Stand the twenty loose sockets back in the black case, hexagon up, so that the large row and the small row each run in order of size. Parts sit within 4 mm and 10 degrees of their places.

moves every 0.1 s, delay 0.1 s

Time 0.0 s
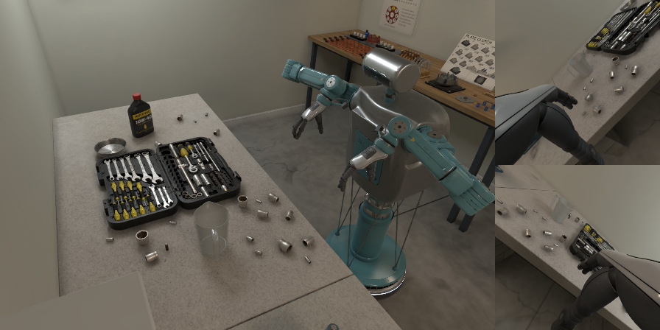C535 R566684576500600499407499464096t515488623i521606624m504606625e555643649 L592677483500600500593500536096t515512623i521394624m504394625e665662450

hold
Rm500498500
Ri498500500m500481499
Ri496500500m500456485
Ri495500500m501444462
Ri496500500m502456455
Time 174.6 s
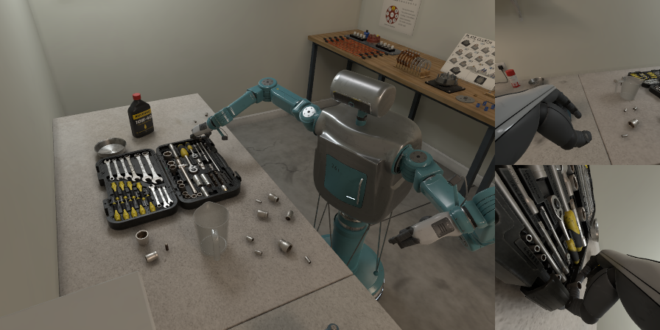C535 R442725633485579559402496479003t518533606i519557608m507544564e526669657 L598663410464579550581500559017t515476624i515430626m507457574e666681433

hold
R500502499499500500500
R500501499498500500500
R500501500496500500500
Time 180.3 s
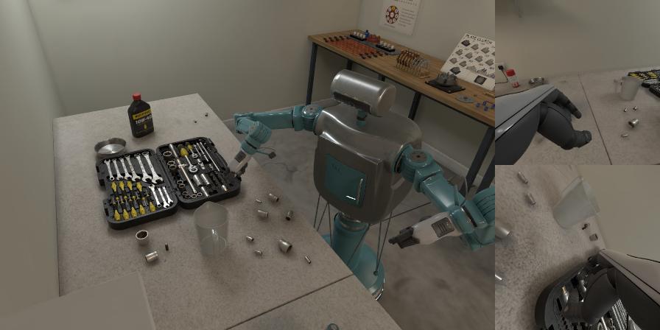C535 R491713529476594525432502427015t517525606i517569607m507543574e497687598 L598663410464579550581500559017t515476624i515430626m507457574e666681433

R529501452505491511500e501475446
R524503450505493512500e506470443
R519504448505495513500e513474441
R512505446505498512500e520485441
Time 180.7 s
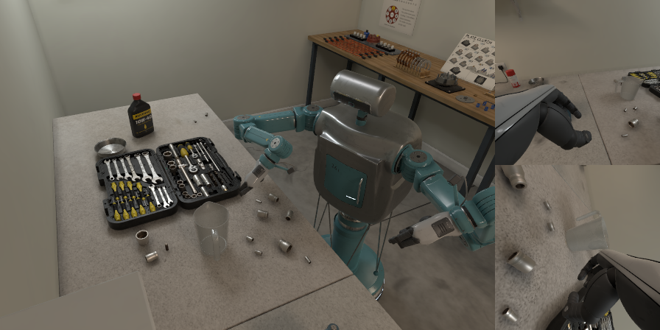C535 R502713509458586529441498420015t517525606i517569607m507543574e500677574 L598663410464579550581500559017t515476624i515430626m507457574e666681433

R507506446505500512500e525495443
R501507447504502510500e528500448
R497508451504503508500e530502453
R496507460503503506500
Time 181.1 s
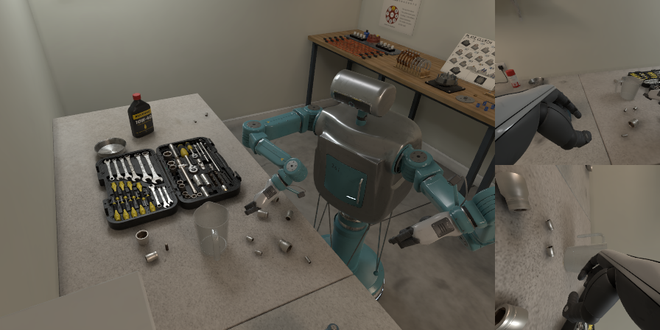C535 R504715487445576535440494420015t517525606i517569607m507543574e512675551 L598663410464579550581500559017t515476624i515430626m507457574e666681433

R497507469502502504500
R498506477501501503500
R499505483501501502500
R499504490
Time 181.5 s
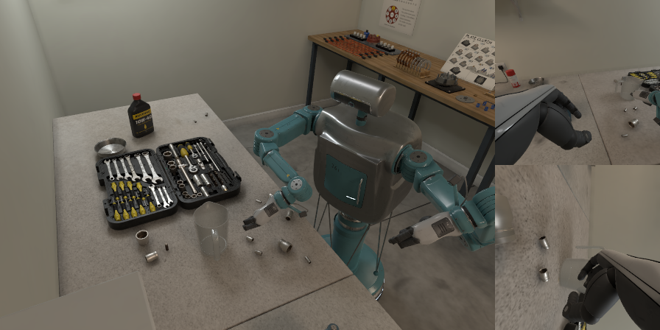C535 R503717474442571540438493422015t517525606i517569607m507543574e521677541 L598663410464579550581500559017t515476624i515430626m507457574e666681433

hold
R500500500
hold
hold
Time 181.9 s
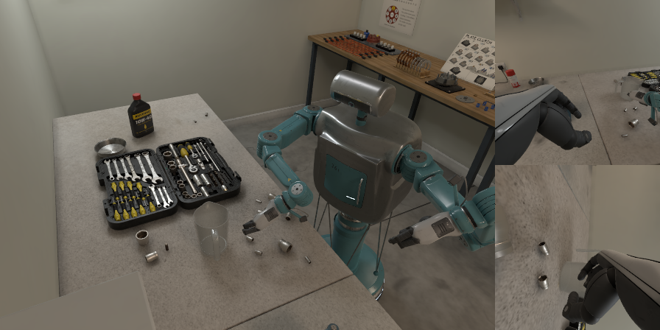C535 R503718473442571540438493422015t517525606i517569607m507543574e522677541 L598663410464579550581500559017t515476624i515430626m507457574e666681433

hold
R500509500500499500500
R500518500
R501524500500499500500
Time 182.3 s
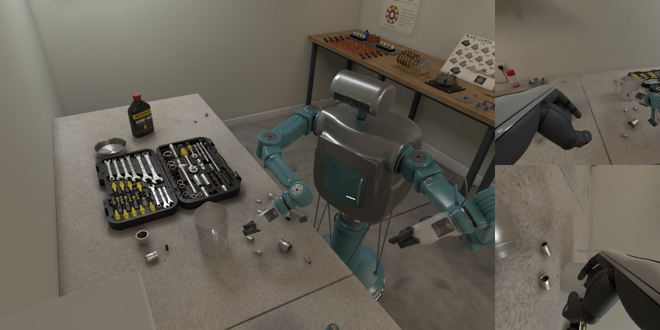C535 R503721473442571540438493422015t517525606i517569607m507543574e522679541 L598663410464579550581500559017t515476624i515430626m507457574e666681433

R501526500500499500500
R501523500e502520501
R500519500500499500500e502521502
R500514500e502515501
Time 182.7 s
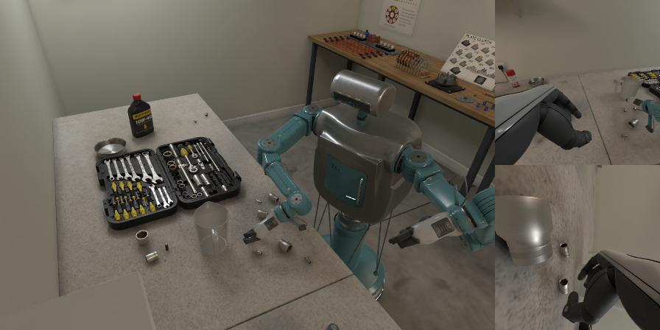C535 R504731473441571539439493421015t517525606i517569607m507543574e523687541 L598663410464579550581500559017t515476624i515430626m507457574e666681433

R500511500
R500508500
R500506500
R500505500
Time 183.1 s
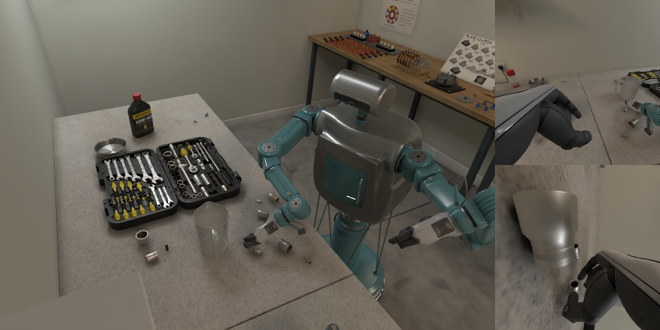C535 R503735473441571539440493421015t517525606i517569607m507543574e523689541 L598663410464579550581500559017t515476624i515430626m507457574e666681433

R500504500
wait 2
Rt500502500i500498500
Rt501505500i501495500
hold
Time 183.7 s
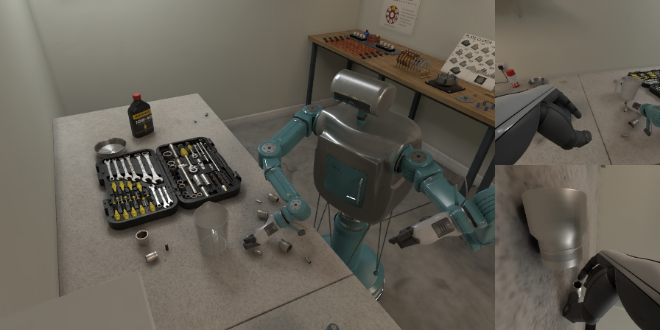C535 R503736473441571539440493421014t517526606i517568607m507543574e523690541 L598663410464579550581500559017t515476624i515430626m507457574e666681433

Ri501495500
Ri500495500
Ri500495500
Rt500502500i500495500
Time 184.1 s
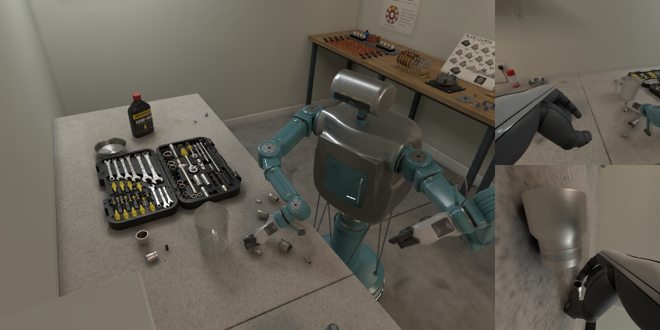C535 R503736473441571539440493421007t518530606i518562608m507543574e523690541 L598663410464579550581500559017t515476624i515430626m507457574e666681433

Rt500499500i500499500
Rt500501499i500499499m500500498
Rm500500497
Rt500503499i500498499
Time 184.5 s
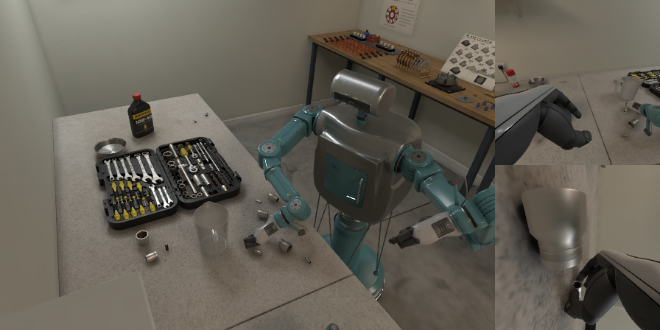C535 R503736473441571539440493421006t517530606i518560608m507543574e523690541 L598663410464579550581500559017t515476624i515430626m507457574e666681433

Rt500502500m500500497
Rm500500497
hold
Rm500501498
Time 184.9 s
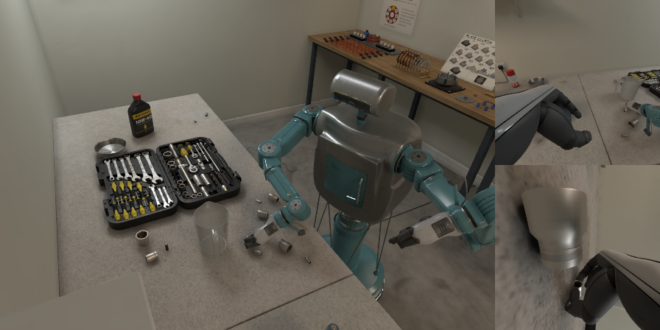C535 R503736473441571539440493421005t517532606i518560608m507543570e523690541 L598663410464579550581500559017t515476624i515430626m507457574e666681433

hold
hold
R500498500
R500496500
R500494500
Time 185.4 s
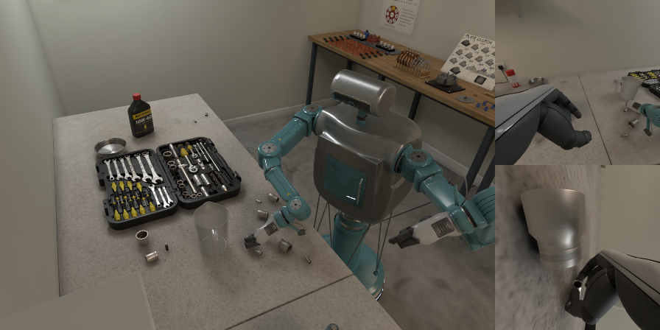C535 R503735473441571539440493421006t517532606i518560608m507544568e523689541 L598663410464579550581500559017t515476624i515430626m507457574e666681433

R500491501
R500488501
R500483501
R500476501
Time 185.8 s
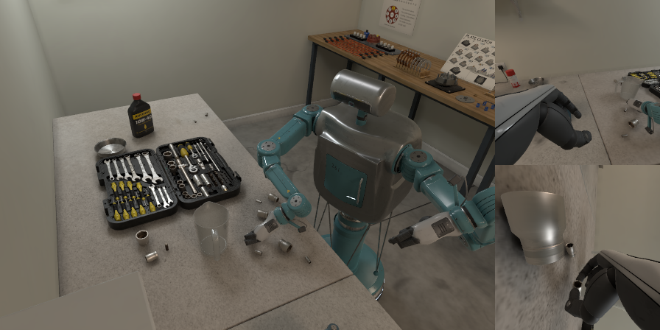C535 R503730473441571539440493421006t517532606i518560608m507544568e522687542 L598663410464579550581500559017t515476624i515430626m507457574e666681433

R501471507497502497500
R502467516494505492500
R502472523491507489500
R502483527489508488500e478493525
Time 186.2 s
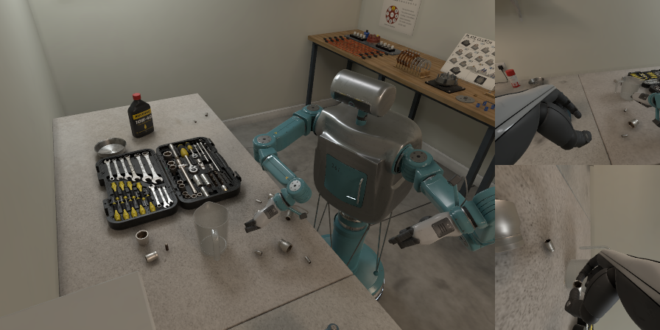C535 R504718479450579536435493425006t517532606i518560608m507544568e516682547 L598663410464579550581500559017t515476624i515430626m507457574e666681433

R503492528488508488500e477492528
R503495529487509488500e478489530
R503496530487509488500e479488533
R503496530487508488500i501497498m500500499e480487536
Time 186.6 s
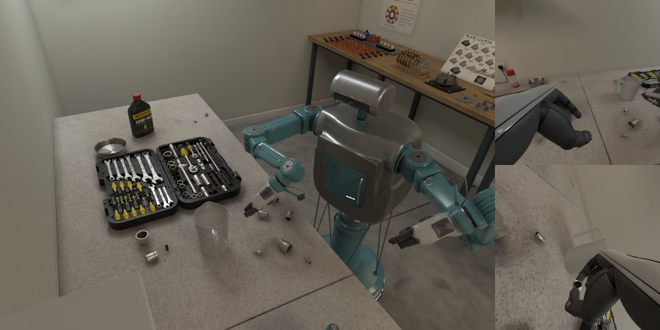C535 R506715490469592524425492434006t517532606i518560608m507544568e507678560 L598663410464579550581500559017t515476624i515430626m507457574e666681433

R503497529487508488500e482487537
R503498528486508488500e485494538
R501498527486508489500i500497499m500500499
R499499524486508490500
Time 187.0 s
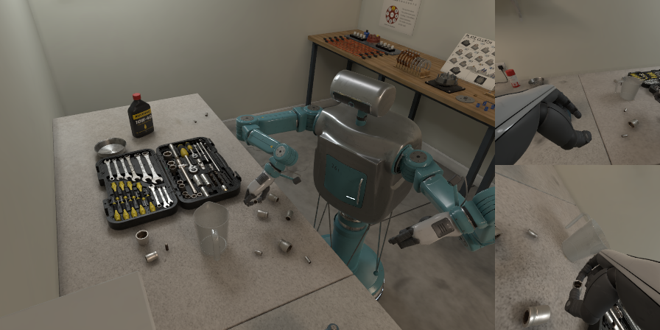C535 R508714502486599507417492445006t518532606i518560607m507544567e500676576 L598663410464579550581500559017t515476624i515430626m507457574e666681433

R495500517485508490500
R490502511485508490500
R486503506485508491500
R484503503485508492500m500500501
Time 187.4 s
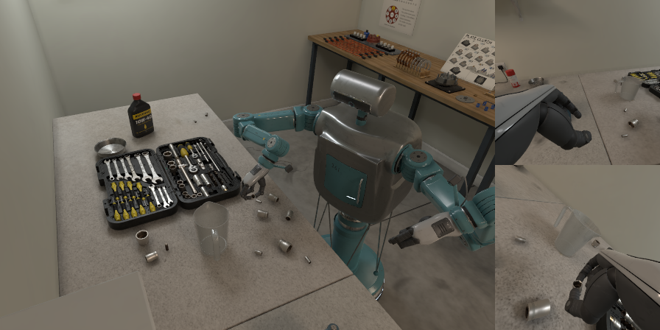C535 R505715506500599486410494456006t518532606i518560608m507544567e497682590 L598663410464579550581500559017t515476624i515430626m507457574e666681433

R483504501484507492500
R482504500483507493500
R482505500483508493500
R483505500483508494500
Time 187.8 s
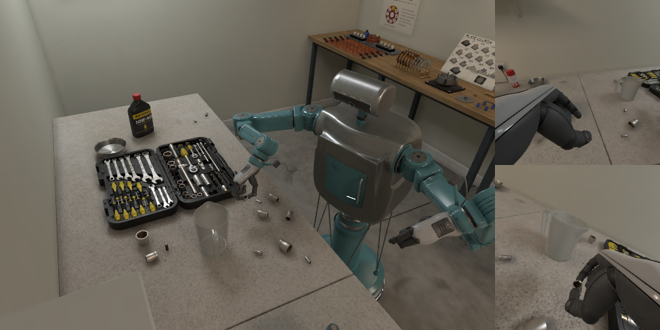C535 R498716505508592463406495467005t518532606i518560608m507544568e497687601 L598663410464579550581500559017t515476624i515430626m507457574e666681433

R483507500483508494500
R483509500483507495500
R485515500485506496500
R489522500488505497500
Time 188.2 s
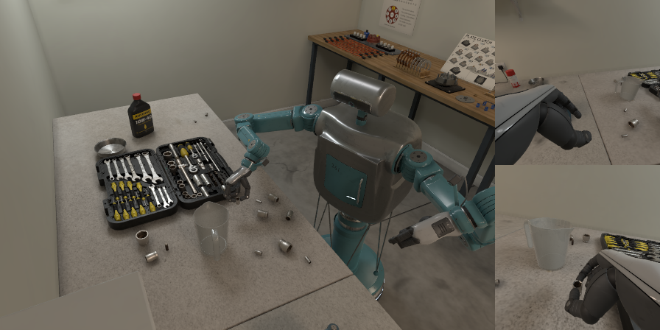C535 R491720504510580441402497478005t518532606i518560608m507544568e500693610 L598663410464579550581500559017t515476624i515430626m507457574e666681433

R493525500492503498500
R497523501496502499500
R499519501
R500515500
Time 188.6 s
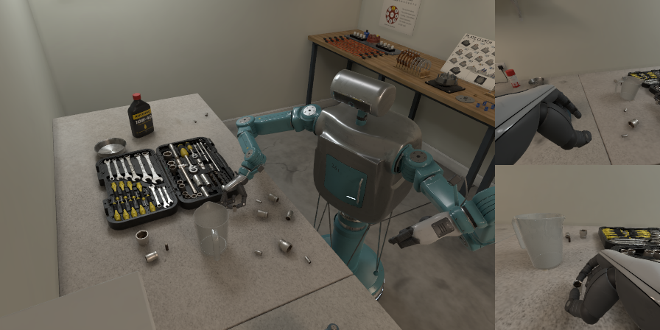C535 R489729504510576435402497481005t518532606i518560608m507544568e502699613 L598663410464579550581500559017t515476624i515430626m507457574e666681433

R500511500
R500508500
R500506500499500500500
R500505500
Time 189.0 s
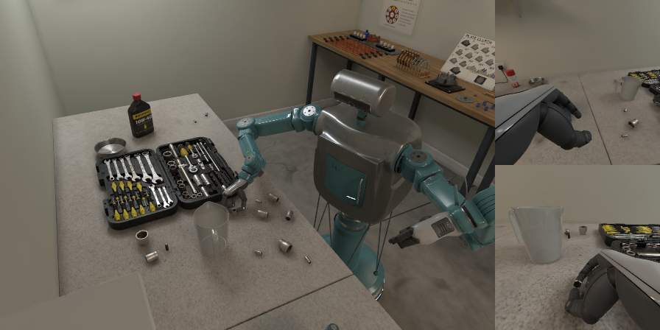C535 R489733504510575435402497481005t518532606i518560608m507544568e502701613 L598663410464579550581500559017t515476624i515430626m507457574e666681433

R499503500
R499502500
hold
hold
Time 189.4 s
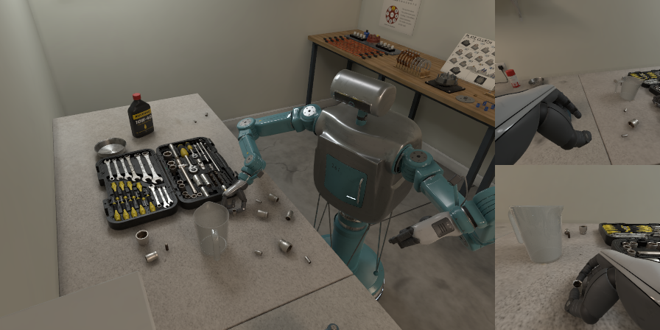C535 R489733504510575435402497481005t518532606i518560608m507544568e503701613 L598663410464579550581500559017t515476624i515430626m507457574e666681433

Ri500499500
Rt499500500i500499500
Rt500499500i500501500
Rt500498500i500502500
Rt500497501i500503500
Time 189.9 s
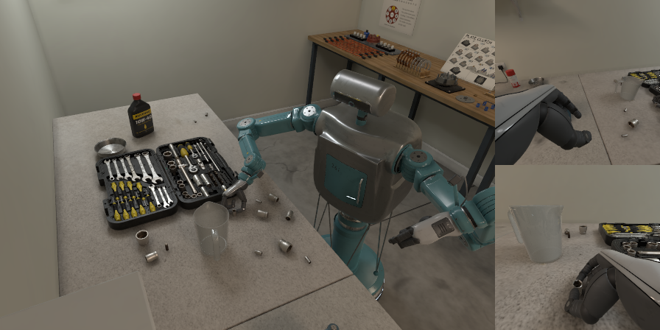C535 R489734504510575435402497482007t518531606i518561608m507544568e503701613 L598663410464579550581500559017t515476624i515430626m507457574e666681433

Rt500496501i500503500
Rt499494500i499507500m500500502
Rm500499504
Ri499505500m500499505
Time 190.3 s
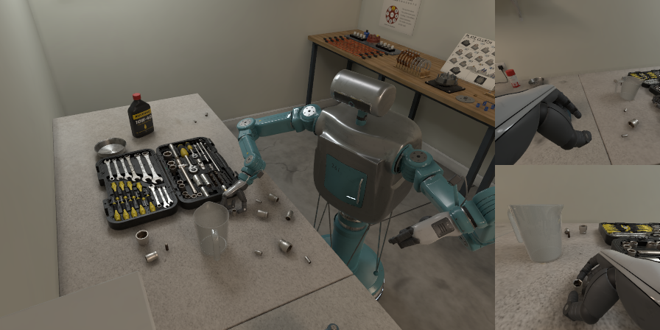C535 R489734504510575435402497482016t517525607i517567608m507544569e503701613 L598663410464579550581500559017t515476624i515430626m507457574e666681433

Rm499500504
hold
Rm500500502
R500500500502500500500m500500501
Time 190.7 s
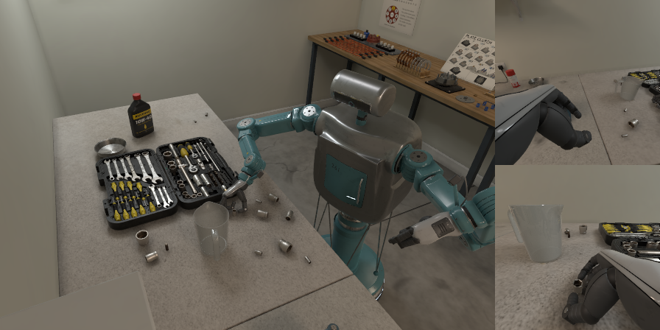C535 R489734504510575435402497482018t517524606i517570608m506544573e503701613 L598663410464579550581500559017t515476624i515430626m507457574e666681433

R500500500506500501500
R501499500509500502500
R501498500512500502500
R500499500515500502500e493489480
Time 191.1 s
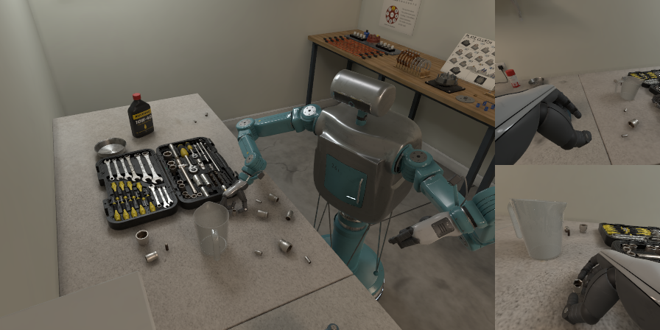C535 R489734505508582444402497481018t517524606i517570608m506544574e501700609 L598663410464579550581500559017t515476624i515430626m507457574e666681433

R500499499517500502500
R500499499517500502500
R501499499517500503500
R500499500518500503500
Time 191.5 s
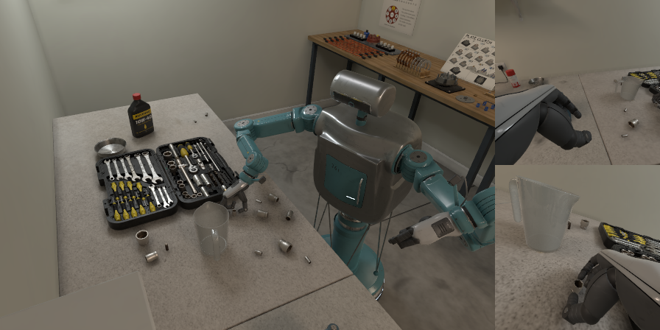C535 R489734505505594465402498481018t517524606i517570608m506544574e499696599 L598663410464579550581500559017t515476624i515430626m507457574e666681433

R500499499518501503500
R500498499518501502500
R501499499518500502500
R501499500517500503500
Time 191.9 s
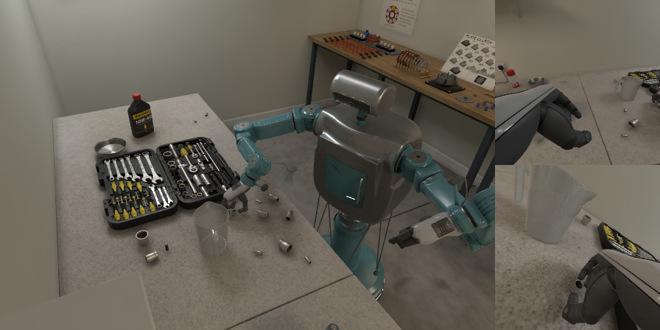C535 R489734506501600491402499481018t517524606i517570608m506544574e499692587 L598663410464579550581500559017t515476624i515430626m507457574e666681433

R500499500517500503500
R500499499517500503500
R500498499516500502500e505490474
R501499499514500502500
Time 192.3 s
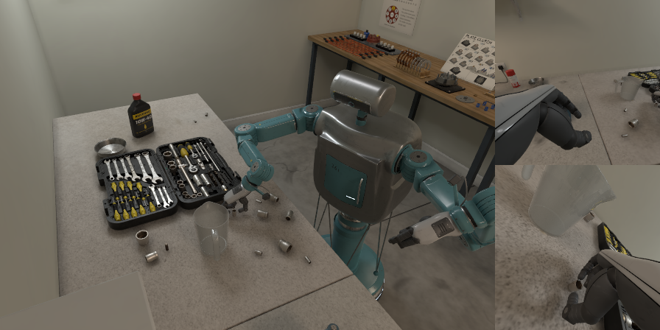C535 R489734507497599515402500482018t517524606i517570608m506544574e501689576 L598663410464579550581500559017t515476624i515430626m507457574e666681433

R500499500511500502500
R500500500507500501500
hold
hold
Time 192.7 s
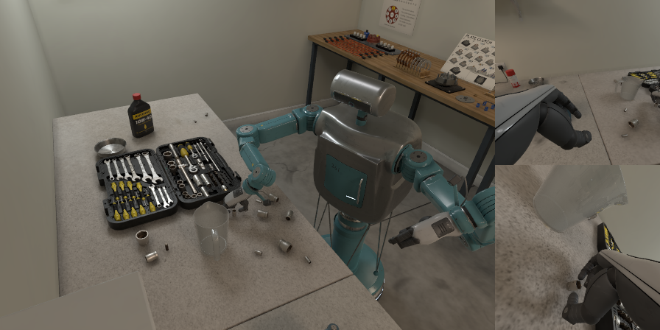C535 R489733507495597526402500482018t517524606i517570608m506544574e502687571 L598663410464579550581500559017t515476624i515430626m507457574e666681433

hold
R500500499
R499500498t500503500i500497500
Rt501505500i501495500
Ri501495500
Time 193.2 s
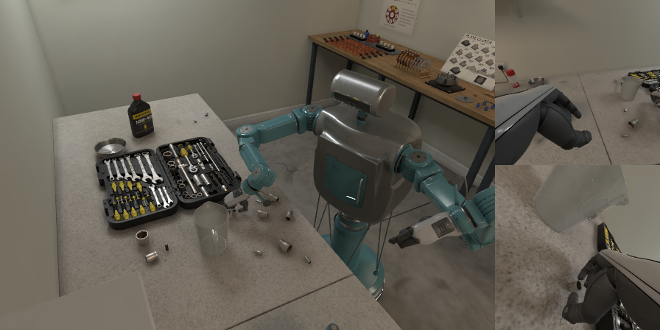C535 R489733507495597526402500482015t517526606i517567608m506544574e502687571 L598663410464579550581500559017t515476624i515430626m507457574e666681433

Ri501495500
Rt500502500i500495500
Ri500495500
Rt500502500i500495500
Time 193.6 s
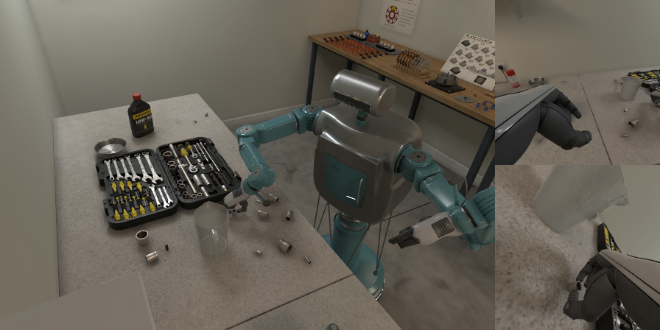C535 R489733507495597525402500482008t517529607i518562608m506544574e502687571 L598663410464579550581500559017t515476624i515430626m507457574e666681433

Rt500503500i501495500
Ri500499500
Rt500501499i500498498
Rt501502498i501497497m500500497
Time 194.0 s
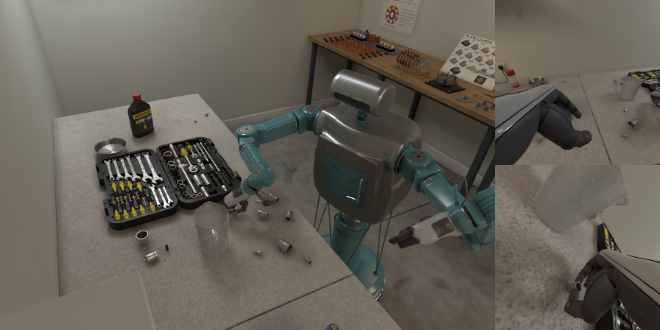C535 R489733507495597525402500482006t517531607i518560609m506544574e502687571 L598663410464579550581500559017t515476624i515430626m507457574e666681433

hold
Rt501503499i501495499m500500497
Rt500503499m500500497
Rm500500497
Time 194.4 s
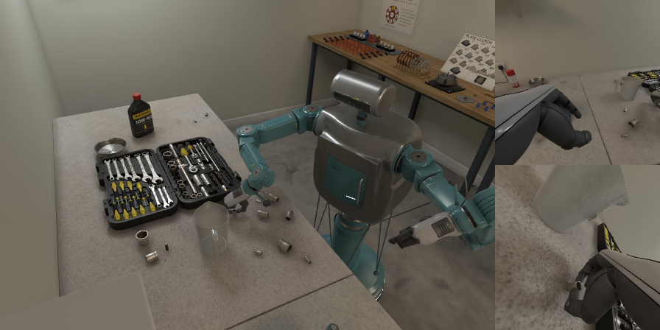C535 R489733507495597525402500482005t518532606i519559608m506544571e502687571 L598663410464579550581500559017t515476624i515430626m507457574e666681433

Ri500496498m500500497
R500500500
R500498500m500500497
R500496500
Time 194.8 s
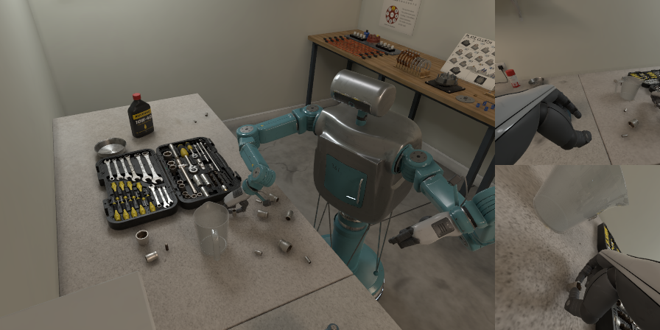C535 R489733507495597526402500482004t518532606i518560609m506544567e502687571 L598663410464579550581500559017t515476624i515430626m507457574e666681433

R500494500e499491500
R500491500m500501498e498487500
R500488500e498486500
R500483501e499484500
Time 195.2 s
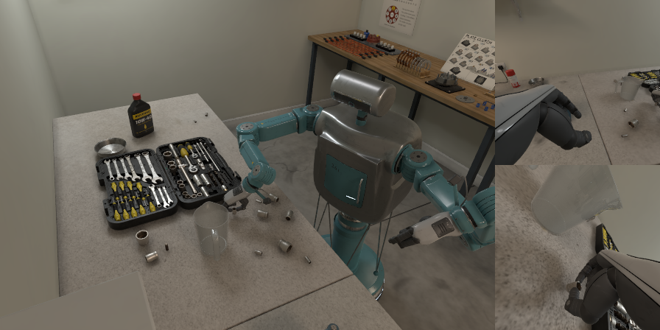C535 R489730507495597525402500481005t518532606i518560609m506544565e502683571 L598663410464579550581500559017t515476624i515430626m507457574e666681433

R500477501e499478500
R498468505e498468505
R495458510e498458511
R489458521501500501500e499453519
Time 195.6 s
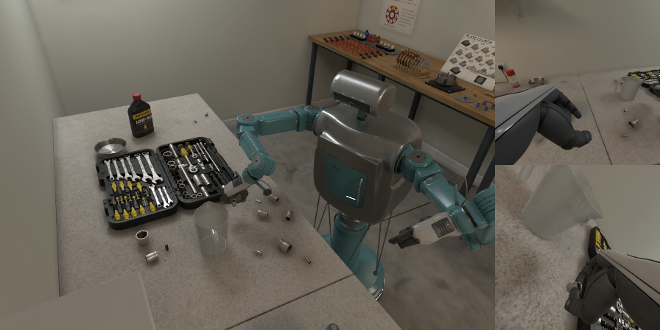C535 R488717509495597525402500481005t518532607i518560609m506545564e501670573 L598663409464579550581500559017t515476624i515430626m507457574e666681433

R484470535503500501500e498459533
R479483545503501501500e497472541
R477491549503501500500e496487545
R477494549503500500500
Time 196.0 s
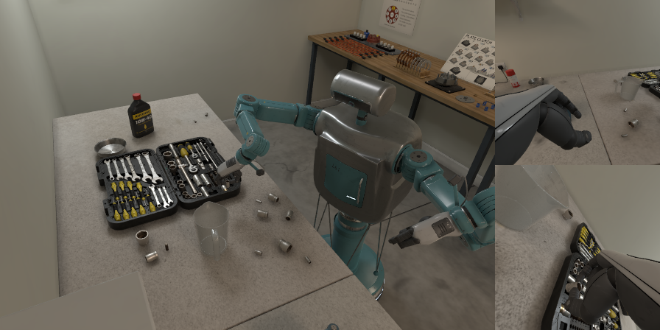C535 R479707526494595529402499482005t518532607i518560609m506545564e499658589 L598663410464579550581500559017t515476624i515430626m507457574e667681433

R477496549503499501500
R477496549503500501500
R477495550504500501500
R477495549504500501500
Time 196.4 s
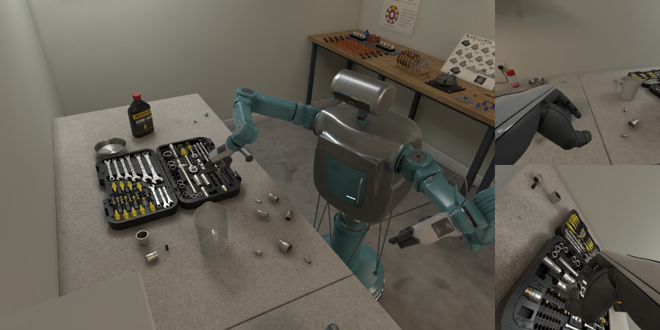C535 R470706547492594533402499481005t518532606i518560609m506545564e499660609 L598663410464579550581500559017t515476624i515430626m507457574e666681433

R477496549503500501500e508505542
R476497549503500501500e510507540
R477498549503500501500e513510537
R477500549504500501500t498501499i501495497e514512535
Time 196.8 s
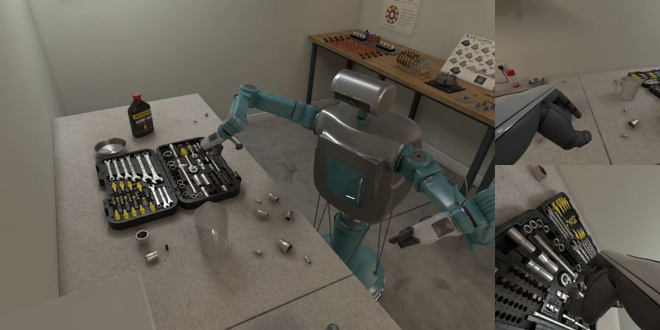C535 R460704567491592537402498481005t518532606i518560609m506545564e503663626 L598663410464579550581500559017t515476624i515430626m507457574e667681433

R477501549503500501500
R477502549503500501500
R477502549503500501500
R477502549503500501500
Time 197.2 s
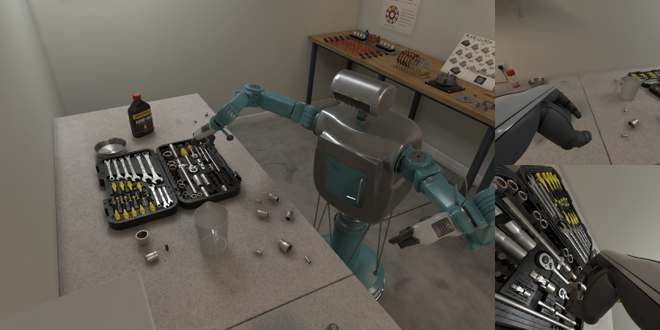C535 R449705588490591541402498481005t517532607i518559608m506545564e509669639 L598663410464579550581500559017t515476624i515430626m507457574e666681433

R477503549503500501500
R477503550503500501500
R477503550503500502500
R477506548503500502500
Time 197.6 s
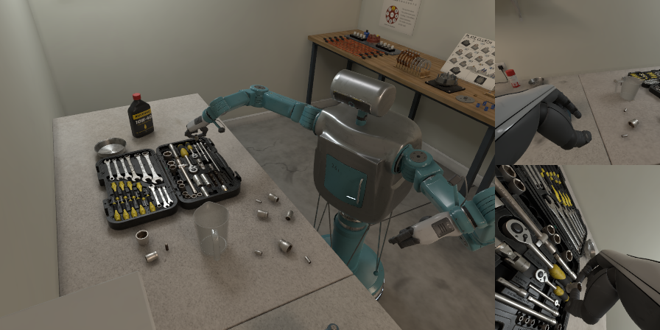C535 R439706609489589545402497481005t517532607i518559608m506545564e515674647 L598663410464579550581500559017t515476624i515430626m507457574e666681433

R477510547503500501500
R481516539503500501500
R488522526
R494524514
